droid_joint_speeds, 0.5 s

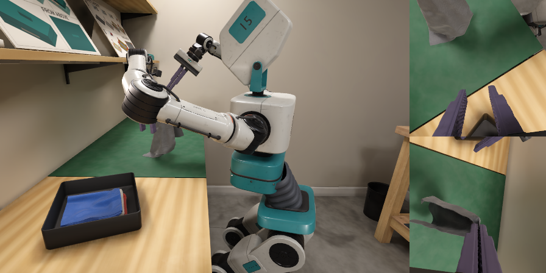R joints 137 32 -93 98 -69 74 -43, 476 -28 335, 51 36 -78, 74 29 61, 2. L joints 121 48 -92 98 -62 96 -36, 441 191 202, 5 -19 -98, -100 0 -5, 38. Torso joints 222. Base. Camera -77 876 443, 36 -88 -31, -92 -39 2

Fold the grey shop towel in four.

[0.00, 0.00, 0.00, 0.00, 0.00, 0.00, 0.00, 1.00, 0.00, 0.00, 0.00, 0.00, 0.00, 0.00, 0.00, 0.70, 0.000, 0.000, 0.000, 0.000]
